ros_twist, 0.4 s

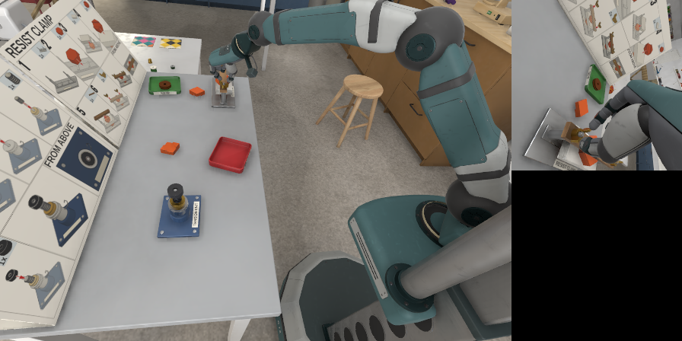R 604 491 106, 40 -13 -91, 31 95 0, 6, tips 16 31 124, 16 61 125, 6 43 73. Base. Camera -155 545 539, 63 -18 -75, -14 -98 11

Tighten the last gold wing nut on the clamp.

twist: {linear: {x: 0.007, y: 0.000, z: -0.002}, angular: {x: -0.07, y: -0.30, z: 0.28}}
gripper: {position: 0.009}
thumb: {thumb_x: 0.000, thumb_y: 0.000, thumb_z: 0.000}
index: {index_x: 0.000, index_y: 0.000, index_z: 0.000}
middle: {middle_x: 0.000, middle_y: 0.000, middle_z: 0.000}
cmd_vel: {linear: {x: 0.000, y: 0.000}, angular: {z: 0.000}}
